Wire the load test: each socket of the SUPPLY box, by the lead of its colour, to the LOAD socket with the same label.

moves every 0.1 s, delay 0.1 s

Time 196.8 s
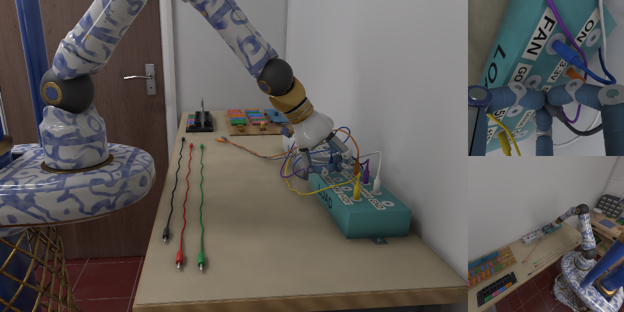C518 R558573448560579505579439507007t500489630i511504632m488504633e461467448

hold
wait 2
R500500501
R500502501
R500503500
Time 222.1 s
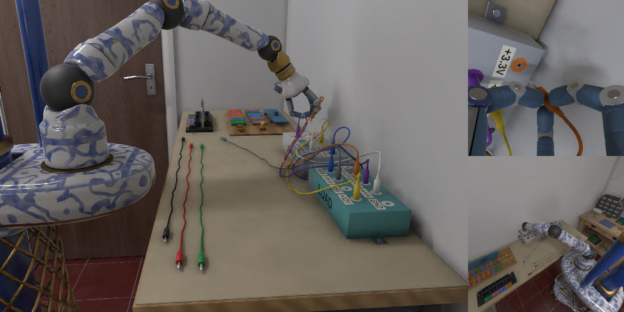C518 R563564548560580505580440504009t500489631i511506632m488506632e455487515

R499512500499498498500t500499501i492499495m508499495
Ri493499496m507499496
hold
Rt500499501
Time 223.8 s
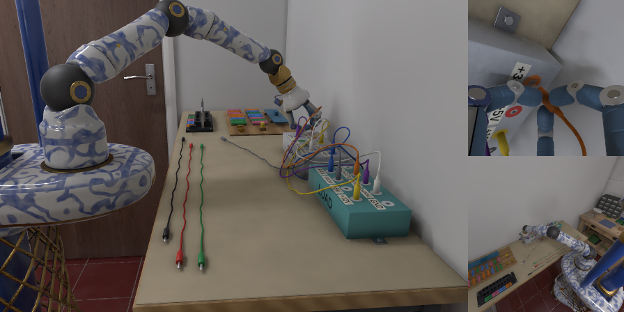C518 R563573548556583504583444508010t500487632i511506632m488506632e458492516

R498499500500500511500i492496495m507497496
Rt500503499i491497495m508497496
Ri491497495
hold
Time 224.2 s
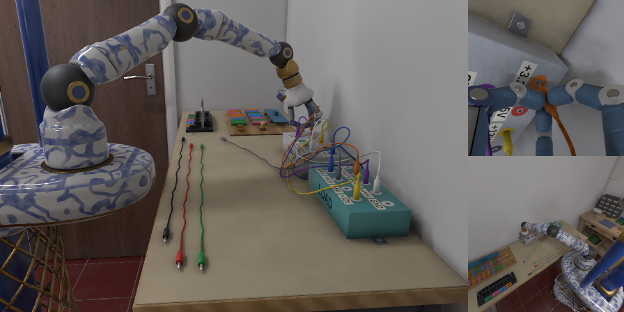C518 R562573548543590504590456508007t500490630i511504632m488505632e464495512

Rt500503499i489496494m511496494
R500499499500500504500t500507496i484493488m516493489
R500500499499500507500t500508494i482492485m518492486
R501502499499500506500t500507495i483492487m517493488
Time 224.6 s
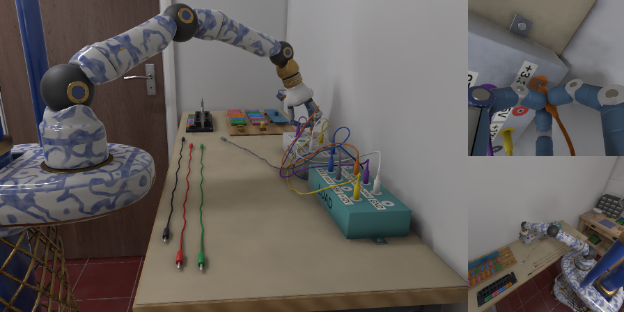C518 R562573548541591504591458508006t500492630i511504633m488505633e465496512

R500504500t500506497i485493489m515494490
R499505500t500506497i483492487m517493488
R500505500t500507496i481491485m518492486
R500505500i480490484m519491485
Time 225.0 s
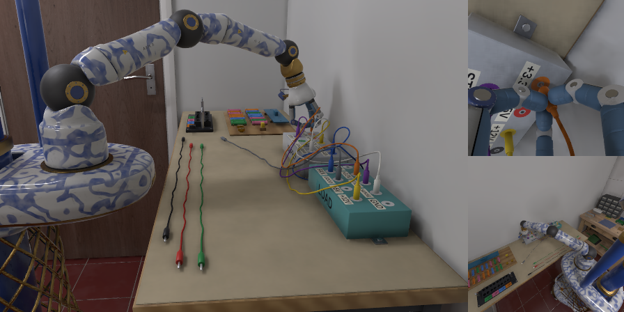C518 R562574548537593503593463509005t500493629i511505634m488505633e467499511

R500506500
R500506500500500500500t500507496
hold
hold
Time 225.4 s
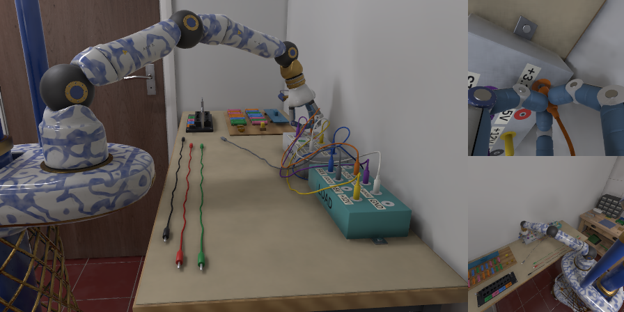C518 R562574548537593503592463508005t500494628i511505634m488505634e467499511

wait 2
R500502500
R500500500t500503498i485493487m515493488
R501497500t500496502i494498494m506498495
R501493499t500491504i502503498m499503498
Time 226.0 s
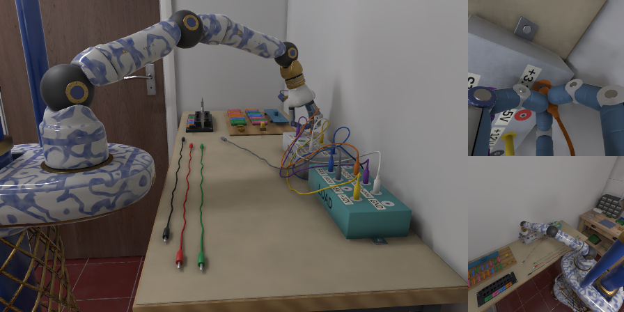C518 R562575548537593503593463508005t500493628i511504634m488505634e467499511

R501488499500500499500t500490504i503504499m498504499
R500486500t500500503i499502500m501502500
R500490500i499501500m500501501
R501495500t500505500i499500500
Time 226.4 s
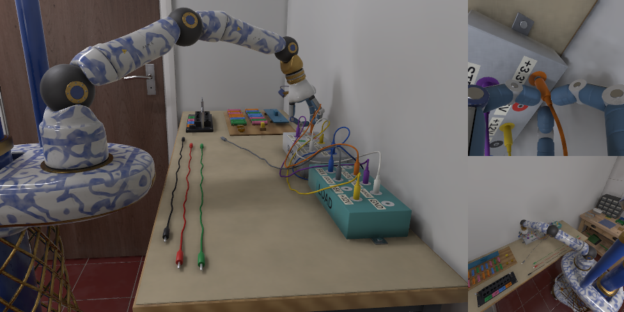C518 R562570548538593503592462508012t500487633i512507633m487507632e467498511

Rt500505500
R500499500t500505500i501500500
Rt500505500
Rt500505500
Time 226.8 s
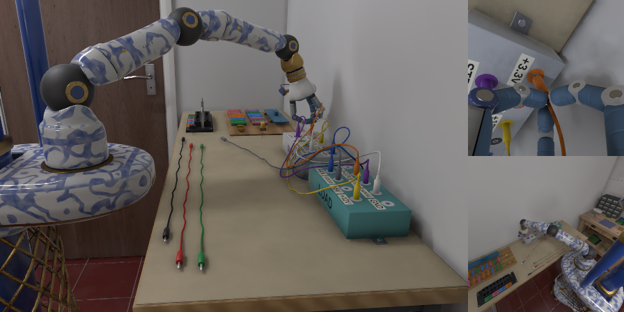C518 R562569548538593503592462508007t500493633i512507633m487507633e467498510

Rt500506500
Rt500502498i497498498m503498498
R500503500t500505495i492495495m508495495
R500507500t500508493i488493492m512493492
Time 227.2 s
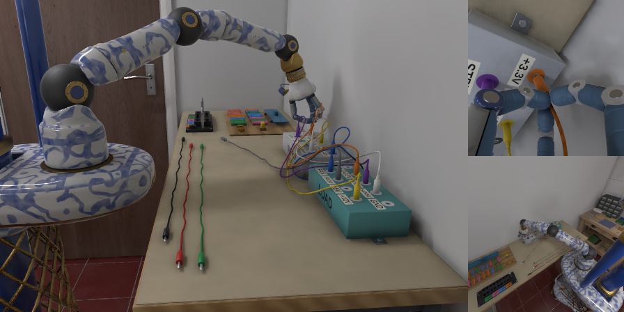C518 R562569548538593503592462508004t500496633i511506632m489506632e467497510

R500509500t500509494i489494493m511494493
R501509499
R501511499
R501514500
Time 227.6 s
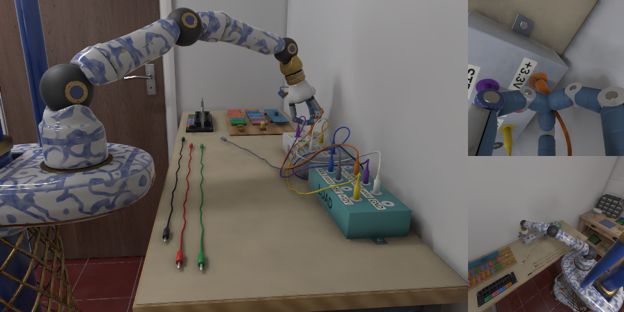C518 R562571548538592503592462508000t500499630i508506630m492506630e467498511

R501517500t500506496
R502518500
R503516500
R503514500
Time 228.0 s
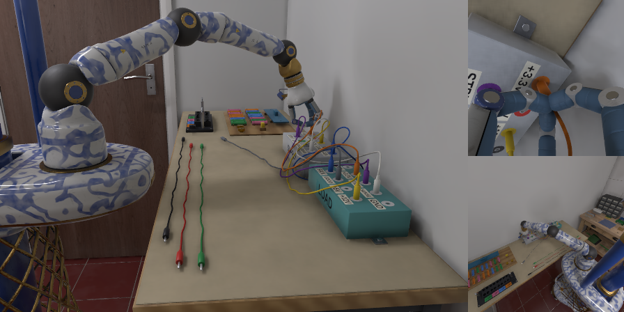C518 R561573548539592504592461508000t500500629i508506629m492506629e467498511

R503510500t500501499i495495497m505495497
R503505500t500492502i501499501m499499501
R503500500t500486503i505501503m495501503
R502496499t500486504i505503504m495503504
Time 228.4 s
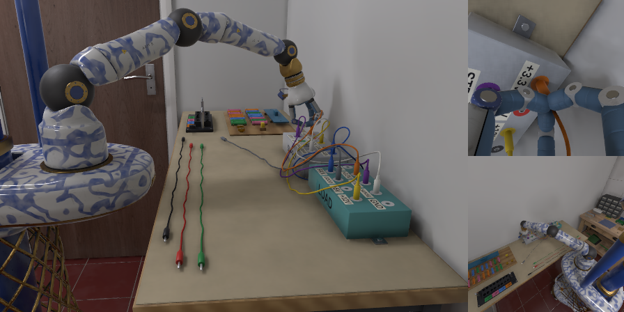C518 R562573548538593503592462508001t500496629i509505629m491505629e467498511

R501494499t500488504m495504504
R500494500m498502501
Rt500499500
Rt500502499
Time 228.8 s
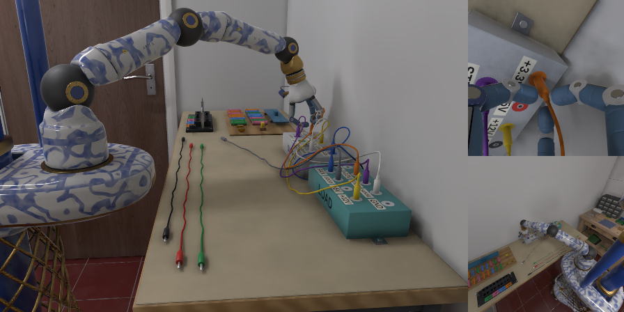C518 R562571548538593503592462508016t500482633i513508633m486508633e467498510

hold
hold
R492490499501502502500t500495500i505503500m495503500
R483479499503506504500t500494500i506503500m494503500
R470469502505511508500
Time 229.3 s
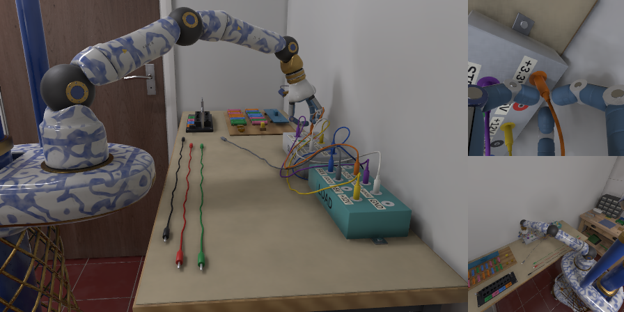C518 R561569547537593503593463507017t500483632i514508633m486509632e466496510

R460466505507515512500
R454470511509519516500
R452477516510522519500
R452488520510523520500
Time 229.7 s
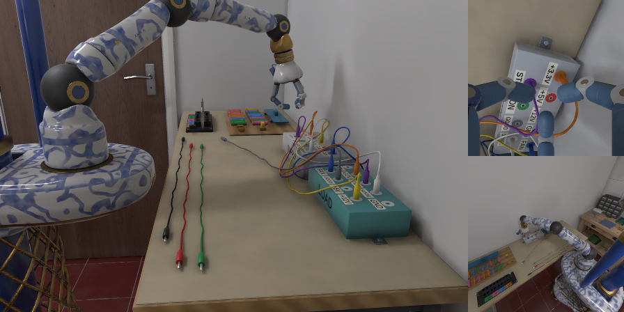C518 R545556550523597507596479484027t500478632i519511633m481511633e459485509

R452496522511523520500
R452505523511523519500
R453513523511523519500
R454522522511523519500e489492501
